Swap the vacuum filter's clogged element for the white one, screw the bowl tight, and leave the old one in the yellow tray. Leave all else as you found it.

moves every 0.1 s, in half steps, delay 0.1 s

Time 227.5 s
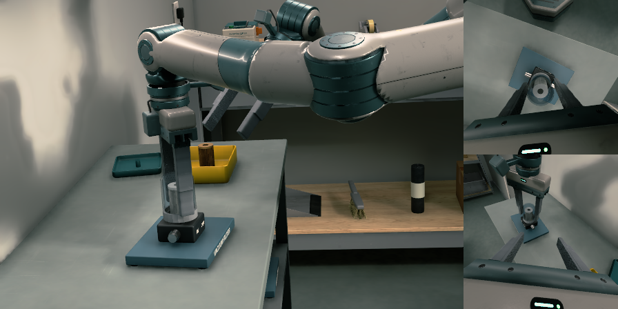C516 R491588595442565451435500576089e564596686 L471610559500600500543500410069e535547503

L503498499500458500500
L503498499500488500500
L503498499500498500460
L503498499500500500460
L503498499500500500460
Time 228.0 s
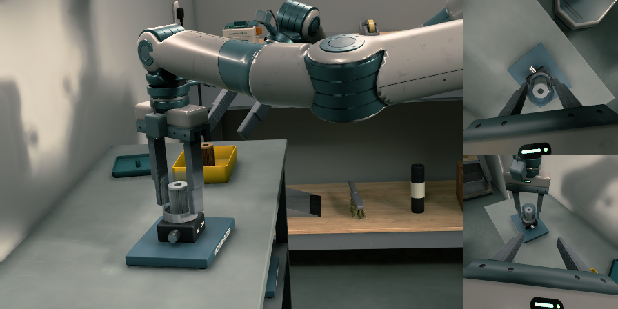C516 R491588595442565451435500576089e564596686 L471610559500600500574500432065e535548503

L505498498500500500490
L505498498500508500490
L505498498500546500490
L505498498500588500500
L505498498500620500500
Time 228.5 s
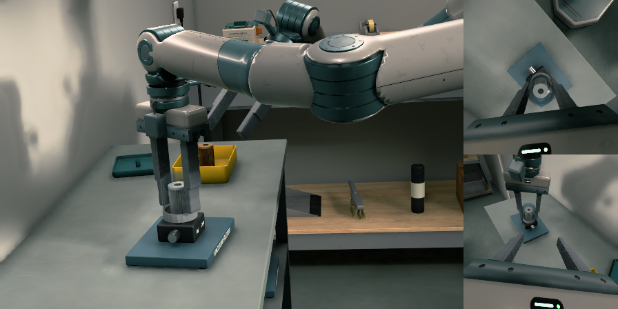C516 R490588595442565451435500576089e564596686 L470610559500600500568500427057e535548503

L503498497500630500500
L503498497500632500500
L503498497500632500500
L505498498500632500500
L504498500500632500500
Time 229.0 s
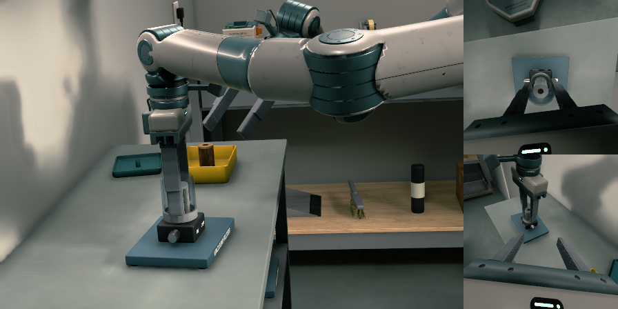C516 R491588595442565451435500576089e564596686 L470610559500600500478500402057e535545503

L504498500500630500500
L504498500500630500500
L504498500500630500500
L504498500500632500500
L504498500500632500500
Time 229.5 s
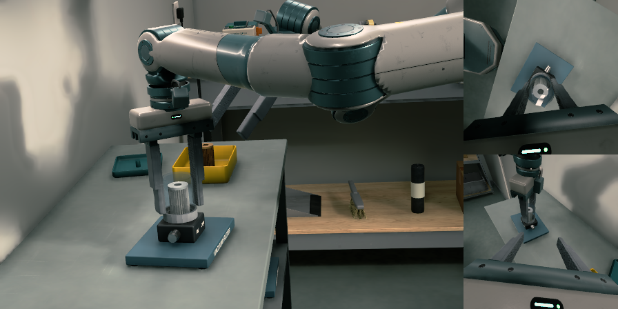C516 R490588595442565451435500576089e564596686 L470610558500600499406500467057e535544502

L504498500501632498500
L504498500501630498500
L504498500500630500500
L505498498500630500500
L505498498500632500500
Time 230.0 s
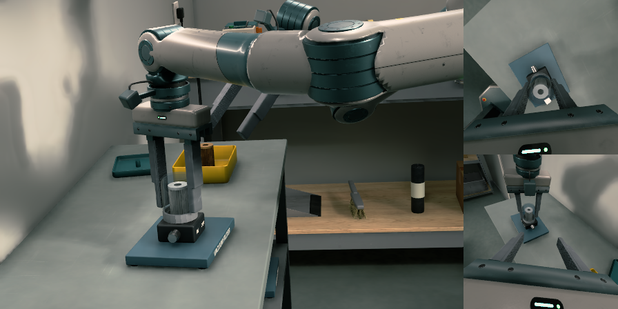C516 R490588595442565451435500576089e564596686 L470610559500600500422500563057e535542502

L505498498500632500500
L507498499500632500500
L507498499500630500500
L507496499498624499500
L505496498498586499500
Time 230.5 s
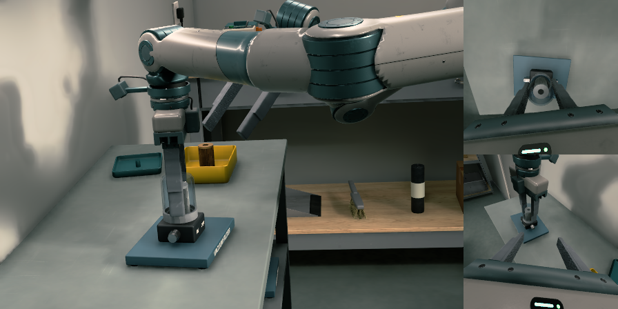C516 R490588596442565451435500576089e564596686 L470610559499600500513500599057e535541501

hold
L505496498500512500500
hold
hold
L505496498498500499512
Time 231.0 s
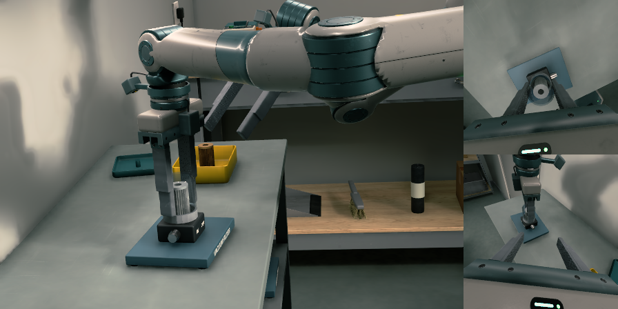C516 R490588596442565451435500576089e564596686 L470610559499600500549500587057e535541501

hold
hold
hold
L503500499500492500500
L503500499502452501500
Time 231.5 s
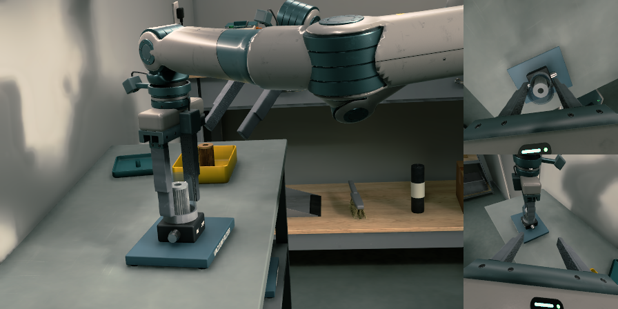C516 R491588595442565451435500576089e564596686 L471610558500600500549500587069e535541502

L503498499502408501500
L503498497500378500500
L503498499500368500500
L503498499500366500500e501516509
L503498499500366500500
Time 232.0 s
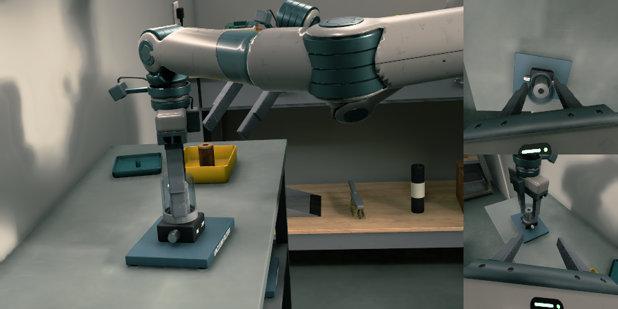C516 R491588595442565451435500576089e564596686 L471610558500600500485500599069e535541502

L503498499500366500500
L503498499500366500500
L503498499500366500500
L503498497500366500500
L503498499500366500500
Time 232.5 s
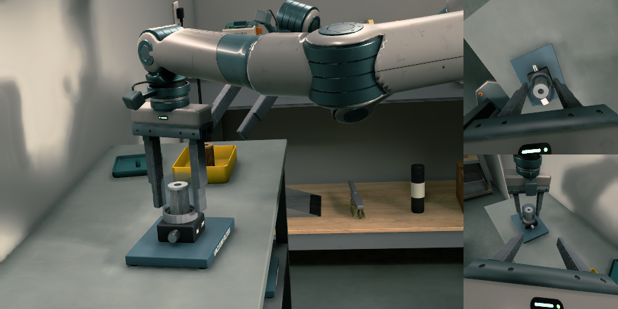C516 R491588595442565451435500576089e564596686 L471610559500600500407501537069e535544503

L503498499500366500500
L503498499499366502500
L503498499499366502500
L503498499499366502500
L503496499500364500500
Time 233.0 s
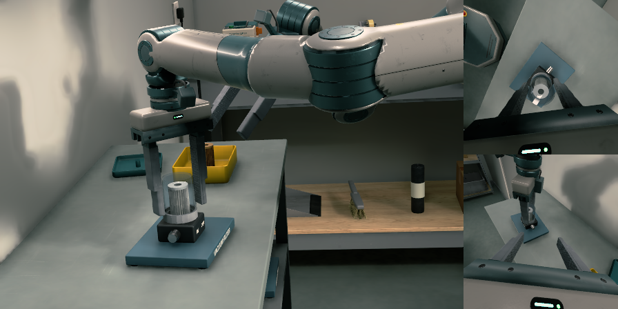C516 R490588595442565451435500576089e564596686 L471610559500600500421500439069e535545503

L503496499500364500500
L503498499500366500500
L503500497500366500500
L503498497500366500500
L503498497499366502500
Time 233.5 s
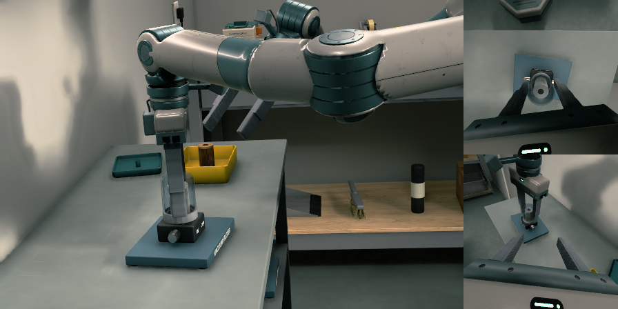C516 R491588595442565451435500576089e564596686 L471610559501600500514500401069e535546503

L503498499499374502500
L503498499500412500500
L503498499500456500500
hold
L503498499500498500460
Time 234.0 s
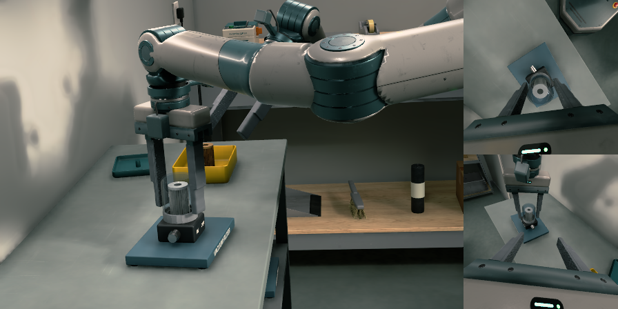C516 R491588595442565451435500576089e564596686 L471610558500600500581500441069e535547502

L503496499500500500460
L505496498500500500460
L505496498500502500490
L505496498500508500490
L505496498500546500490
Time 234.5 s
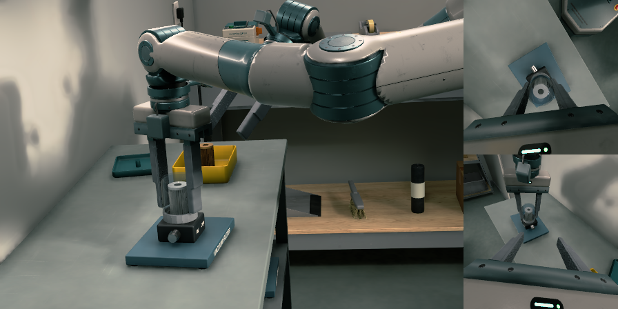C516 R490588595442565451435500576089e564596686 L470610559500600500581500442056e535547503

L505496498500588500500
L505496498500620500500
L505496498500630500500
L505496498500632500500
L505496498500632500500
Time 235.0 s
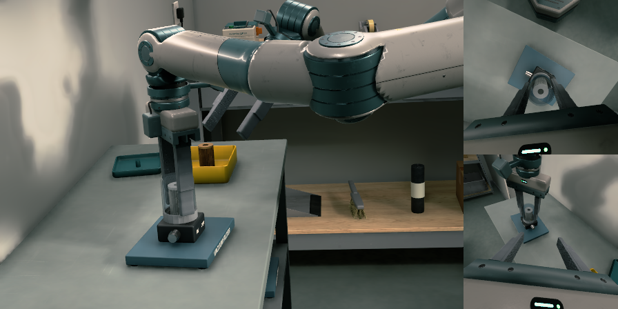C516 R490588595442565451435500576089e564596686 L470610559500600500531500405056e535546502

L505496498500632500500
L505496498500632500500
L505496498500632500500
L504496500500634500500
L504496500500634500500
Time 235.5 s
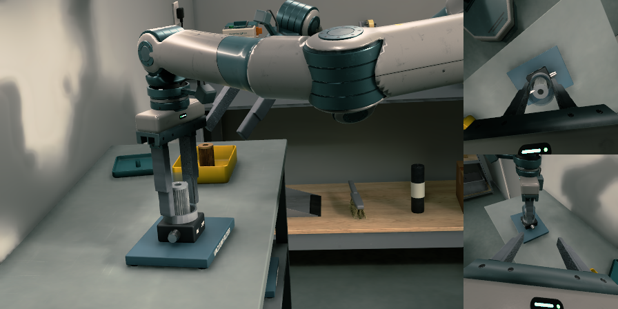C516 R490588595442565451435500576089e564596686 L470610559500600500436500423056e535544502

L504496500500634500500
L504496500500632500500
L504496500500632500500
L504496500500632500500
L505496498500634500500
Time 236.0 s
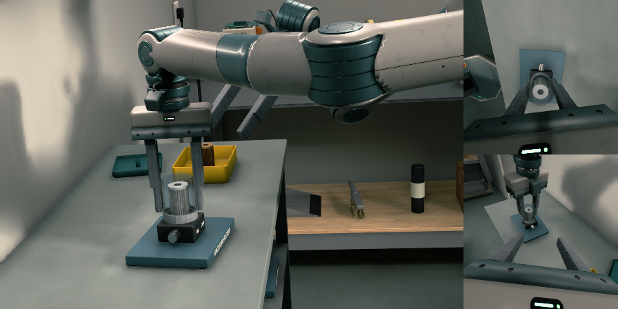C516 R490588595442565451435500576089e564596686 L470611558500600500401500514056e535543502

L505496498500634500500
L505496498500632500500
L504496500500632500500
L504496500500632500500
L505496498500634500500
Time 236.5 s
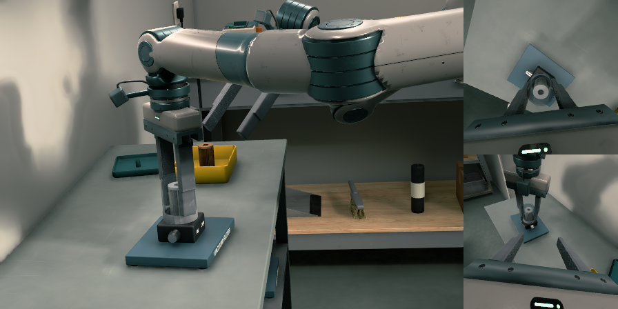C516 R490588595442565451435500576089e564596686 L470611559500600500460500592056e535542502

L505496498500626500500
L505496498500590500500
L505496498
hold
hold
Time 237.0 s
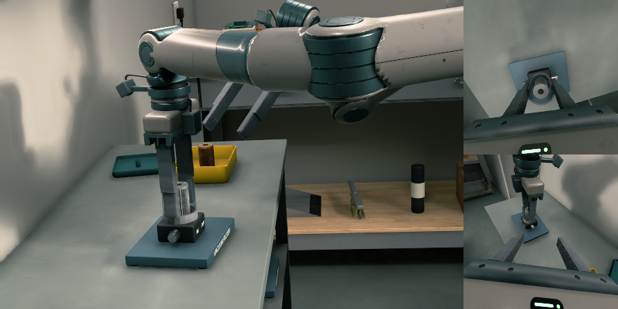C516 R491588595442565451435500576089e564596686 L471611558500600500534500594057e535541502

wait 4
L503494499
hold
hold
L503494499500506500520
hold
L504496500
hold
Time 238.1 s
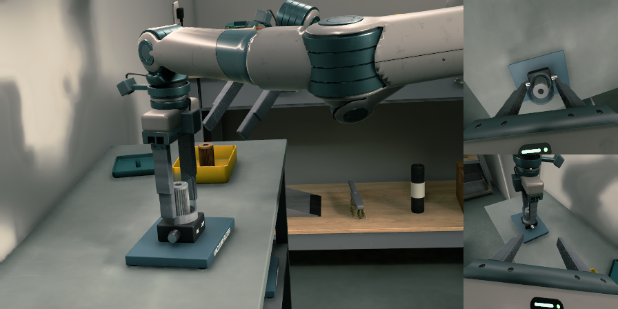C516 R491588595442565451435500576089e564596686 L470610559500600500536500593077e535541502

L503492499500502500505
L503476499
L503446499500500500514
L503410497
L504400480500498500509
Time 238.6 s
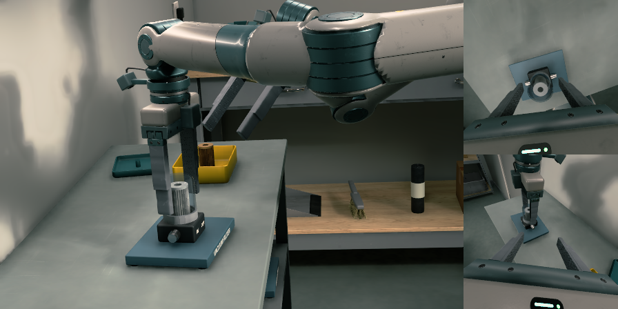C516 R490588595442565451435500576089e564596686 L471607559500600500537500593096e535539502

L505416448500494500500
L506448414500490500503
L505474389500486500500
L508488378500484500504e522510412
L509496376500484500500e526512411
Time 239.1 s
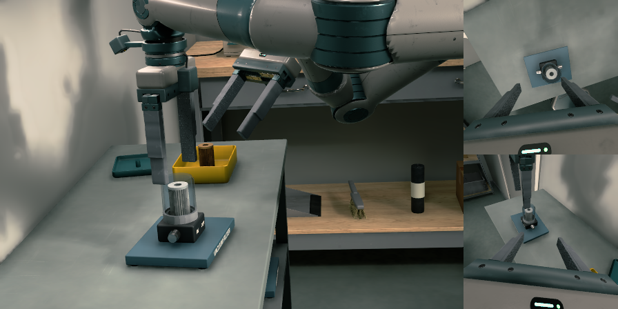C516 R491588595442565451435500576089e564596686 L471591546499600500532500595108e537530491

L509498380500484500500
L507496390500486500500
L507496412501488498503
L505496437501492498500
L505498463
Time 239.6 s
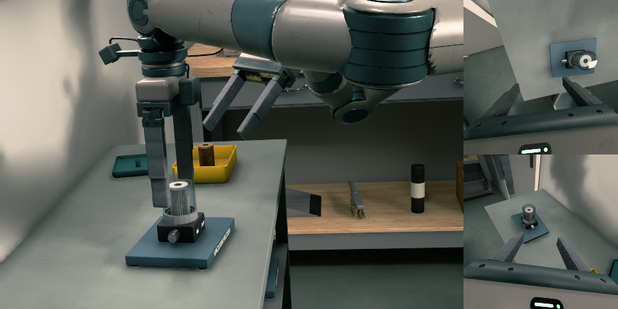C516 R491588595442565451435500576089e564596686 L472590521499600500521500598115e543532473

hold
L502498494
hold
hold
hold
hold
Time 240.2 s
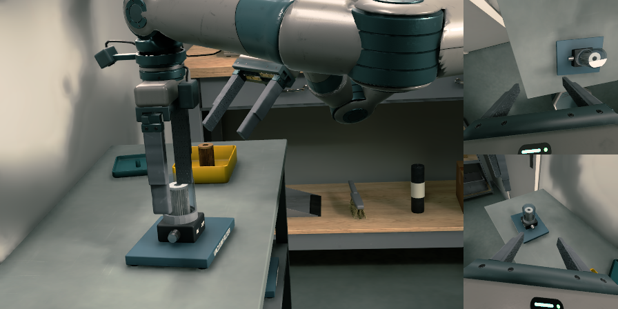C516 R491588595442565451435500576089e564596686 L473590516500600500519500598115e544532470

hold
hold
L502498501
hold
hold
L504498502
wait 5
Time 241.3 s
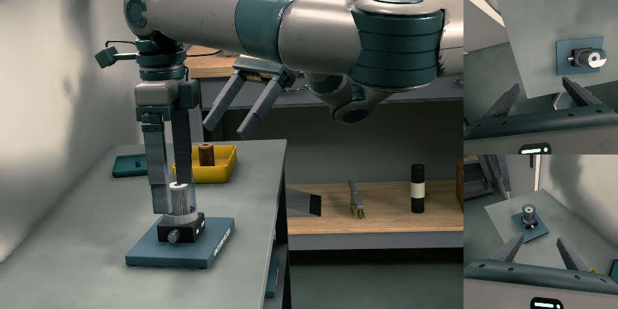C516 R491588595442565451435500576089e564596686 L473590516500600500519500598115e544532470

hold
hold
hold
hold
hold
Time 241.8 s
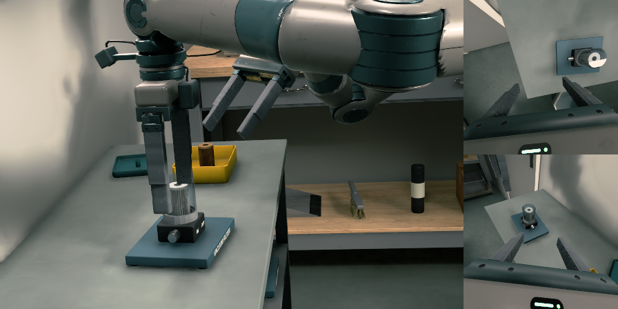C516 R491588595442565451435500576089e564596686 L473590516500600500519500598115e544532470

done
